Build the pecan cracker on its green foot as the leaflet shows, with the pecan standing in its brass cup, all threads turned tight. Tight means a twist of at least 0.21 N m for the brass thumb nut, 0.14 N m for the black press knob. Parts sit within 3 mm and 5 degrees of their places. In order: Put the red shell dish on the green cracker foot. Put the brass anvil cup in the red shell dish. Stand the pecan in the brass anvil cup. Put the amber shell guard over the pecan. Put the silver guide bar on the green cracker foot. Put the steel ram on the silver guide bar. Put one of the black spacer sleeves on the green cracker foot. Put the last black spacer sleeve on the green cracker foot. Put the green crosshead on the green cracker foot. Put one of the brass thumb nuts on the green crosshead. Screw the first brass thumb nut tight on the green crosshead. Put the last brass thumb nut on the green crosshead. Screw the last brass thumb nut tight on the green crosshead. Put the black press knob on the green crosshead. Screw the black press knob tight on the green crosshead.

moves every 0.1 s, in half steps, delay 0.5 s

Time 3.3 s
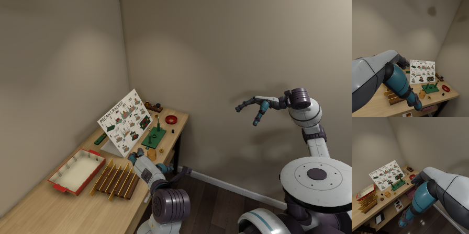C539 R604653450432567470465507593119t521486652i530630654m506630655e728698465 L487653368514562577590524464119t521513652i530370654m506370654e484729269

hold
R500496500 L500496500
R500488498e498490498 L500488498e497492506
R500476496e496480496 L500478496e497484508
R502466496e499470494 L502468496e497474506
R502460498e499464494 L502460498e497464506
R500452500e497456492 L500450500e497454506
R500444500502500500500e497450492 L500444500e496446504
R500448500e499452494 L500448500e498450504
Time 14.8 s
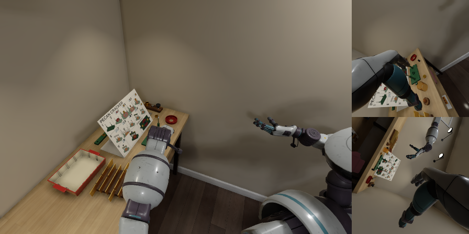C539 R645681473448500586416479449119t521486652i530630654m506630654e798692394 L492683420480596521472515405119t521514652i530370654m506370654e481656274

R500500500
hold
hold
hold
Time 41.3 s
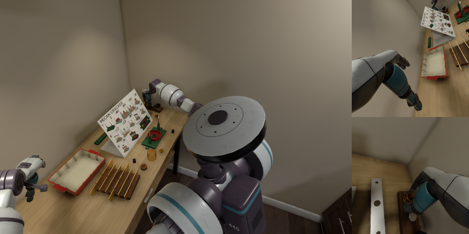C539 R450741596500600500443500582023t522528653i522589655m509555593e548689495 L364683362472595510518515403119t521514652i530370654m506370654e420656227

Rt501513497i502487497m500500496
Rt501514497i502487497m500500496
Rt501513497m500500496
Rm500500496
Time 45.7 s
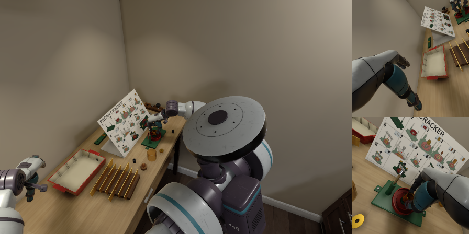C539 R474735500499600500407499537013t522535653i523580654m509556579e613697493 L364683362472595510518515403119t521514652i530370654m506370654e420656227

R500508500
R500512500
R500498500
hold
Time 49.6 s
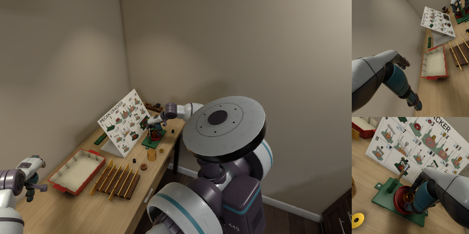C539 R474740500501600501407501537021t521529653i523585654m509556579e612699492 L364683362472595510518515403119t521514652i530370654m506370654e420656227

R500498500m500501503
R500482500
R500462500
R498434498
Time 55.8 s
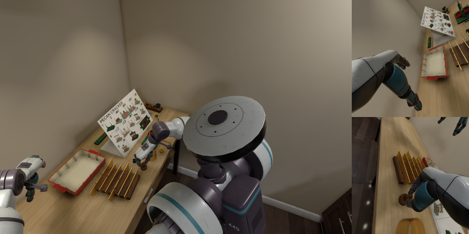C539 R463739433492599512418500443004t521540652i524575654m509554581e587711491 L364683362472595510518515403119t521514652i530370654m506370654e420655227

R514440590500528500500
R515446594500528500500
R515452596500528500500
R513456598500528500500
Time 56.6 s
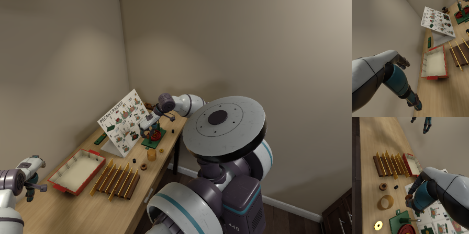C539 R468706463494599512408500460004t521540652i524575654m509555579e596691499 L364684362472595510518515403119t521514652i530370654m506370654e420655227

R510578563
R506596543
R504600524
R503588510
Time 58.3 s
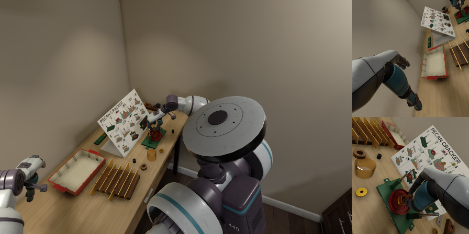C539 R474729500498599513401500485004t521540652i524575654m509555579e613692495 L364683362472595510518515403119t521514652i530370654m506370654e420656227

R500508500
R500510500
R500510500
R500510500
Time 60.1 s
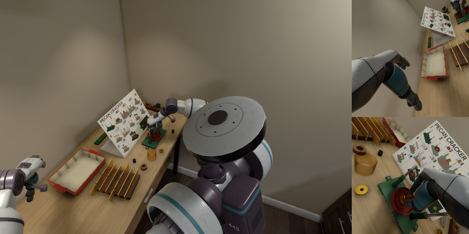C539 R474735500498599513401500485005t521540652i524576654m509555579e613694494 L364683362472595510518515403119t521514652i530370654m506370654e420656227

Rt500496500i499504500m500499506
Rm500499505
Ri500502500m500499509
Rt500499500m500500506
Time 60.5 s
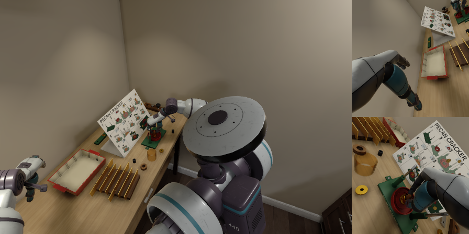C539 R474735500498599513401500485007t521538653i524577655m509555579e613694494 L364683362472595510518515403119t521514652i530370654m506370654e420656227

Rm500500506
hold
Rm500500503
R500490500
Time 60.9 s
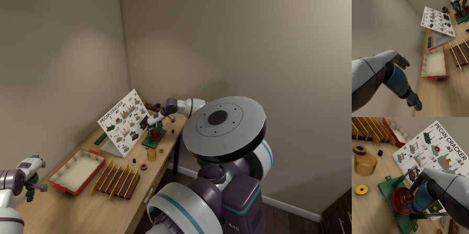C539 R474735500498599513401500485013t521534653i523582655m509554584e613694494 L364683362472595510518515403119t521514652i530370654m506370654e420656227

R500470500
R500440498
R501412494
R499398484t500495501i499504500
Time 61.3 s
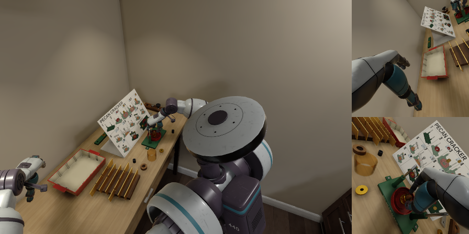C539 R474735500498599513401500485014t521534653i523583655m509554591e613694494 L364683362472595510518515403119t521514652i530370654m506370654e420656227

R499398470500498500500t501491501i499508500
R499410450502488502500t500489500i498511500
R501430424506474505500t500488500i499511500e489478509
R503456406508468505500t500489500i499511500
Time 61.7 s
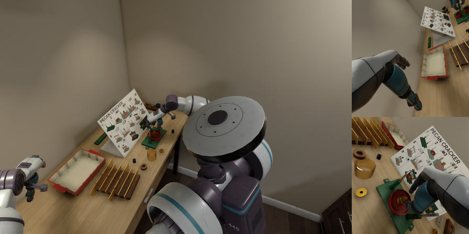C539 R474726499498599514401500485014t521533653i523583655m509554593e612692495 L364683362472595509518515403119t521514652i530370654m506370654e420656227

R504480396506468505500t500490500i500510500
R504506392504466502500
R501528398504464498500i500503500
R500550410504470496500
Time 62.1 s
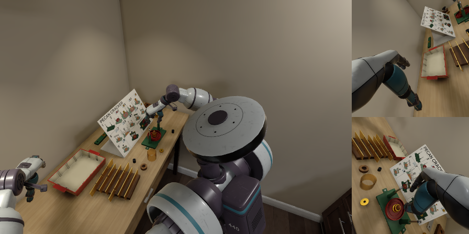C539 R474706491495599515402499479028t521524653i522592655m509554593e609687497 L364684362472595509518515403119t521514652i530370654m506370654e420656227

R501576428502480498500
R501590450500488500500
R501596468
R501584484e515528485
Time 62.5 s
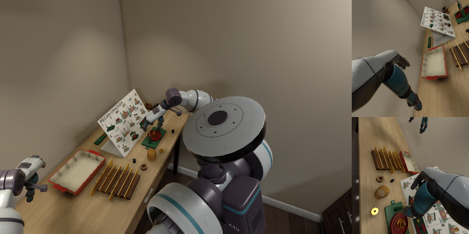C539 R475703468488598519411498455045t521513653i521603655m509554593e607686498 L364683362472595510518515403119t521514652i530370654m506370654e420656227

R501560492
R500532498
hold
hold
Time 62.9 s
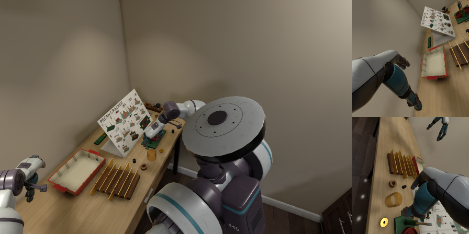C539 R474719454487597519418500443046t521513653i521604655m509554593e604694496 L364684362472595510518515403119t521514652i530370654m506370654e420656227

R500500500
hold
R500510500
R500528500
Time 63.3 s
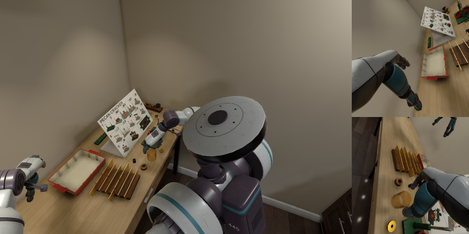C539 R474731453487597519418500443046t521513653i521604655m509554593e606699494 L364684362472595510518515403119t521514652i530370654m506370654e420656227

R500540500
R500540500
R500530500
hold
hold
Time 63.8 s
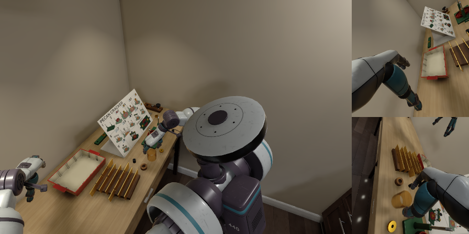C539 R474732453487597519418500443046t521513653i521604655m509554593e606699494 L364683362472595510518515403119t521514652i530370654m506370654e420656227

Rt500503500i500498500
Rt500506500i500495500
Rt500509500i500492500
Rt500510500i500490500
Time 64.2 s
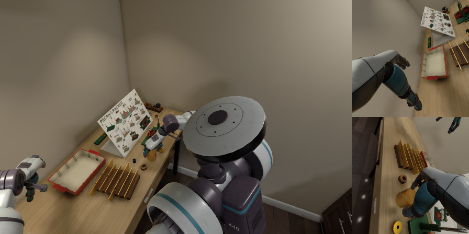C539 R474740453487597518418500443046t521513653i521604655m509554593e608702492 L364683362472595510518515403119t521514652i530370654m506370654e420656227

Rt500504500i500495500
Rt500499500i500498500
Rt500504499i501494499m500500498
Rt501509499i502490499m500499496
Rt501512499i502489499
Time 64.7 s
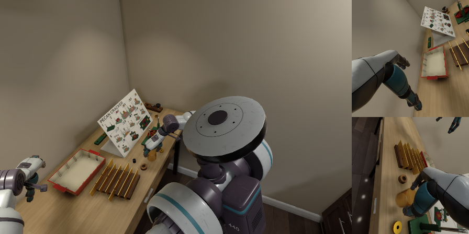C539 R474740453487597519418500443038t521518653i521599655m509554593e608702492 L364683362472595510518515403119t521514652i530370654m506370654e420656227

Rt501513499i501488499m500500496
Rm500500496
Rm500500496
Rm500500496
R500498500
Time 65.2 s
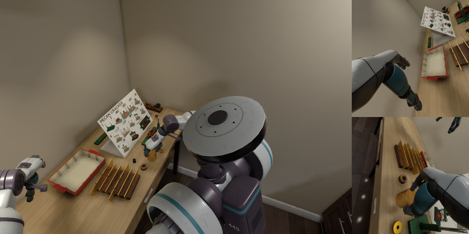C539 R474740453487597519418500443034t521520653i522595655m509554591e608702492 L364684362472595510518515403119t521514652i530370654m506370654e420656227

R500482500m500500496
R500460500
R500430504
R499410506m500501498
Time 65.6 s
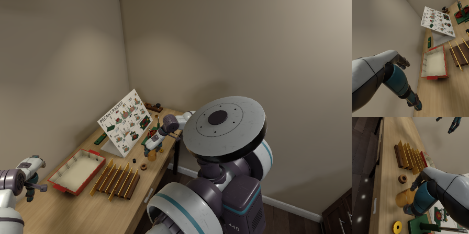C539 R474740453487597519418500443033t521521653i521595655m509553586e608702492 L364683362472595510518515403119t521514652i530370654m506370654e420656227

R499398514
R498398520e480454520
R499400532m500502499
R500406544498502498500
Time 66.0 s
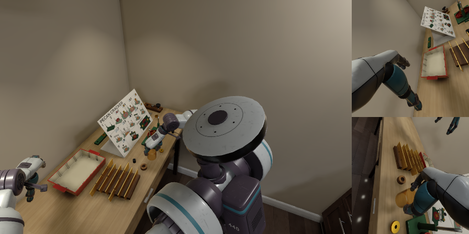C539 R474735453487597519418500443033t521521653i521595655m509553581e607701493 L364683362472595510518515403119t521514652i530370654m506370654e420656227

R499422554498512498500
R498440560500522500500
R498458570502530500500
R499472578502534500500
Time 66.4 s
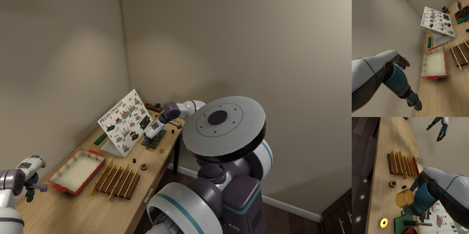C539 R474714455487597519418500443033t521521653i521595655m509554579e604693497 L364684362472595510518515403119t521514652i530370654m506370654e420656227

R499486580500534500500
R499498578500534500500
R498516570502530500500
R498536562502524500500
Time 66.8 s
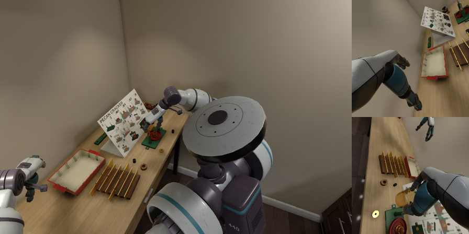C539 R474697466489598519413500450034t521521653i521595655m509556579e602685499 L364684362472595510518515403119t521514652i530370654m506370654e420656227

R499564554502514500500e525510492
R500586546
R501600534
R502604522
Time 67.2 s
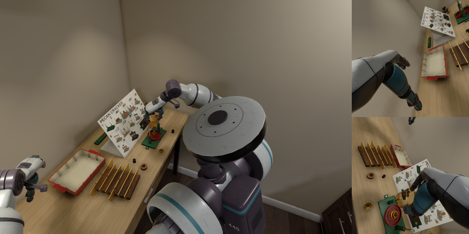C539 R474693484494598521404500474034t521521653i521595655m509556579e605682500 L364683362472595510518515403119t521514652i530370654m506370654e420656227

R501600512
R500588504
R500562500
R500534500
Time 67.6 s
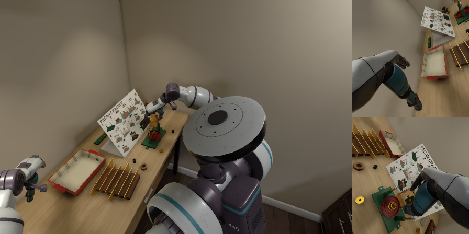C539 R474705496497598521401500485034t521521653i521595655m509556579e609684498 L364683362472595510518515403119t521514652i530370654m506370654e420655227

R502514500
hold
R500500500
hold
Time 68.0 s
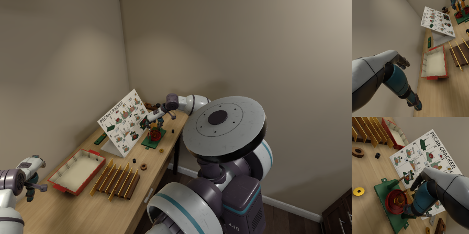C539 R474724500497598522401500485034t521521653i521595655m509556579e613691495 L364683362472595510518515403119t521514652i530370654m506370654e420655227

hold
R498504498
R498508498
R498510500
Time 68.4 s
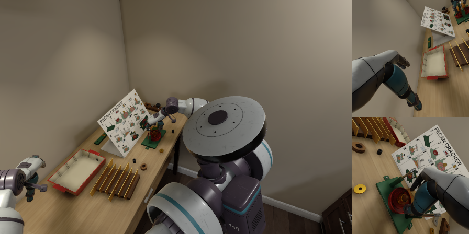C539 R474731500497597522401500485034t521521653i521595655m509556579e614693494 L364683362472595510518515403119t521514652i530370654m506370654e420656227

R498508500
R498508500
R500506500
R500506500
R500510500
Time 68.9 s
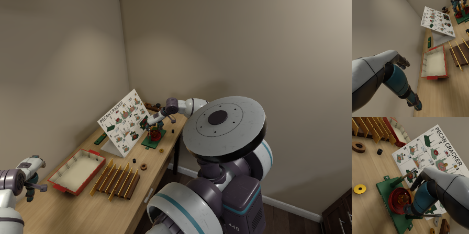C539 R474732499497597522401500485034t521521653i521595655m509556579e613693494 L364683362472595510518515403119t521514652i530370654m506370654e420656227

R500500500
hold
hold
hold
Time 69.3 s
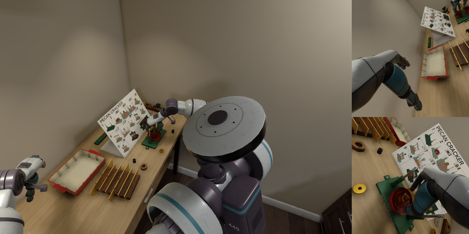C539 R474733500497597522401500485034t521521653i521595655m509556579e613694494 L364683362472595510518515403119t521514652i530370654m506370654e420656227

hold
hold
hold
R500496500
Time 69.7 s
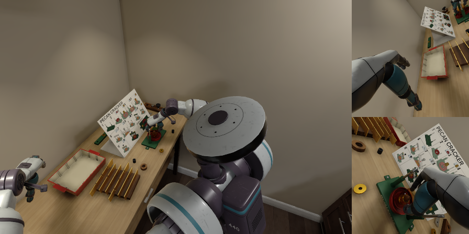C539 R474733499497597522401500485034t521521653i521595655m509556579e613694494 L364684362472595510518515403119t521514652i530370654m506370654e420656227

R500494500
R500494500
hold
hold
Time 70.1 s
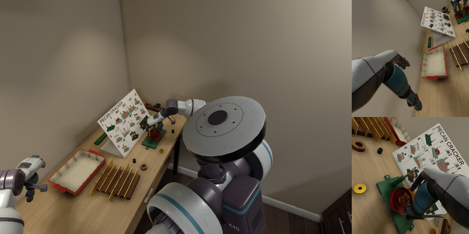C539 R474734499497597522401500485034t521521653i521595655m509556579e613694494 L364683362472595510518515403119t521514652i530370654m506370654e420656227

hold
R500502500500500498500
R500504500498500498500
R500506500
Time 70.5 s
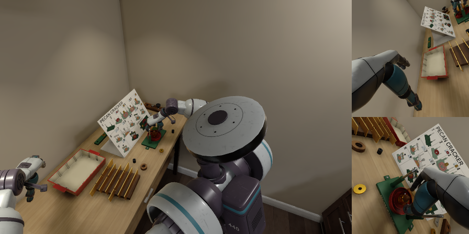C539 R474733499497597522401500485034t521521653i521595655m509556579e613694494 L364683362472595510518515403119t521514652i530370654m506370654e420656227

R502506500
R502506500
R500506500
hold
R500502500
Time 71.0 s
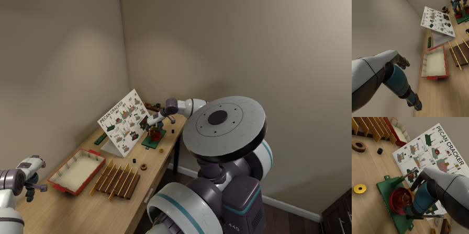C539 R474733499498598522401501485034t521521653i521595655m509556579e613694494 L364683362472595510518515403119t521514652i530370654m506370654e420656227

hold
hold
Rt500506499i501494499
Rt500499500i500499500
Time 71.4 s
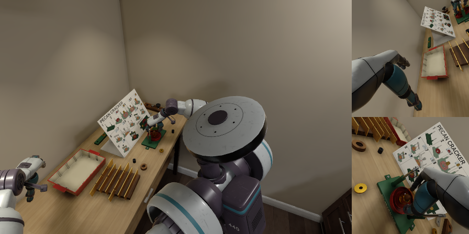C539 R474734500498598521401501485034t521521653i521595655m509556579e613694494 L364683362472595510518515403119t521514652i530370654m506370654e420656227

Ri500501500
hold
Rt500499500i500501500
Ri500501500
Rt500495500i500505500m500500501
Rt500495500i500506500m500499506
Rt500496500i500504500m500500507
Rt500499500m500500507
Rm500500507
Rm500499506
Rm500499505
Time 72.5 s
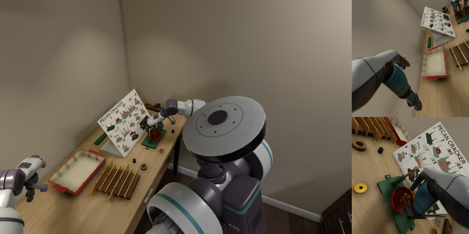C539 R474735500498598521401501485039t521517653i521598655m509556579e613694494 L364683362472595510518515403119t521514652i530370654m506370654e420656227

hold
hold
R500480500
R500458502
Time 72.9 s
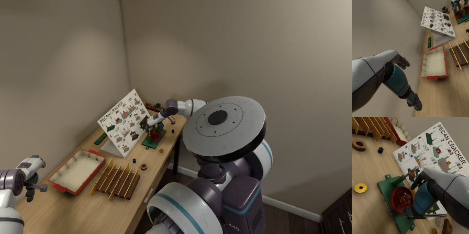C539 R474735500498598521401501485044t521514653i521602655m509555588e613694494 L364683362472595510518515403119t521514652i530370654m506370654e420656227

R500430504
R497412510
R493404528
R492410545500502500500t500502500i500499500
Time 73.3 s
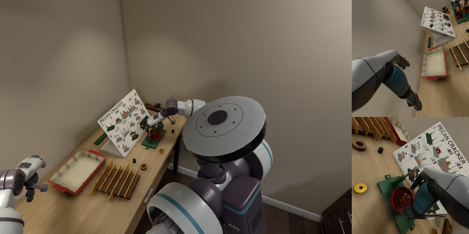C539 R474734499498598521401501485043t521514653i521602655m509554592e613694494 L364684362472595510518515403119t521514652i530370654m506370654e420656227

R488426565502510504500t500505500i500495500
R486444581501518510500t500508500i500492500e491480507
R485464595503522514500t500511500i501490500
R485482601503522512500t500511500i501489500
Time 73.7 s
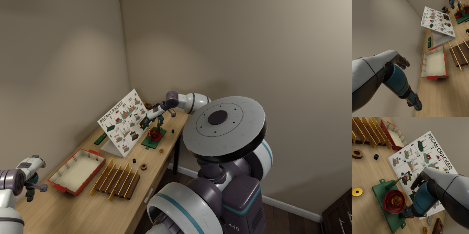C539 R474718501497598522401501485043t521514653i521602655m509554592e611690496 L364683362472595510518515403119t521514652i530370654m506370654e420656227

R483498601501522508500t500510500i501489500
R480506603502522502500t500510500i501489500
R476514604499522492500t500510500i501489500
R476522602495524486500t500509500i501494500
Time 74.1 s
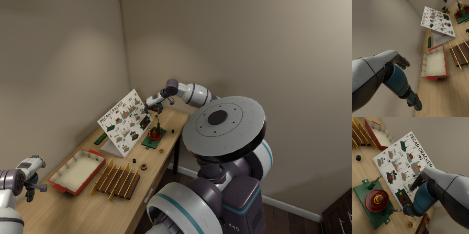C539 R471703516494597522400496494035t521520653i521596655m509554592e607685498 L364684362472595510518515403119t521514652i530370654m506370654e420656227

R477534596496528482500t500504500i501495500e421490511
R480548589496528482500t500500499i500498500e423492507
R483564575499518488500t501503499i501494499m500500499e442506501
R488580559t500502500i500499500m500500501e466520495
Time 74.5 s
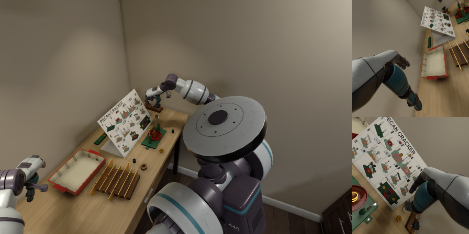C539 R468702539495597523401492510016t521532654i523583655m509554592e602686499 L364683362472595509518515403119t521514652i530370654m506370654e420655227

R494590542t500502500i500497500m499500500e485530493
R498588526i500502500m500500501e495532491
R499572510
R498544502i500502500
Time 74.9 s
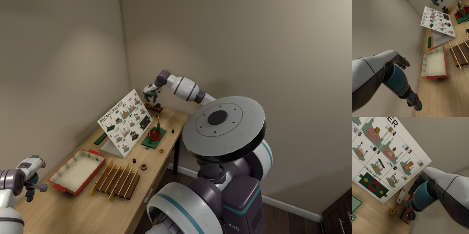C539 R464711559511598516404506528007t521538653i524576655m509554592e585685501 L364684362472595509518515403119t521514652i530370654m506370654e420656227

R500522500
hold
hold
hold
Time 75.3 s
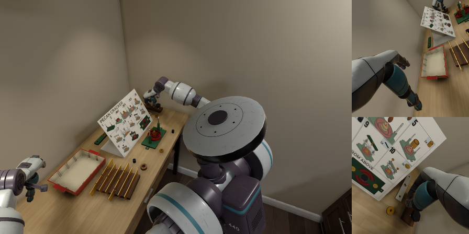C539 R462727567512598517405507530003t522540653i524574655m508554593e579690500 L364684362472595509518515403119t521514652i530370654m506370654e420656227

R498516500
R498530502
R498536502
R498534502
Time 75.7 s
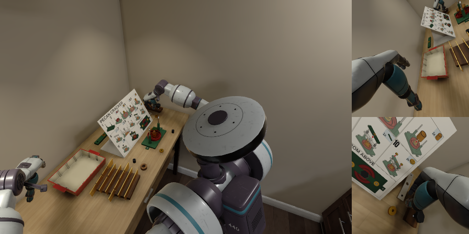C539 R462733567512598518405506530004t522540653i524576655m509554593e580692499 L364683362472595510518515403119t521514652i530370654m506370654e420656227

R500534500
R500530500
R502528500
R502524500
R500514500
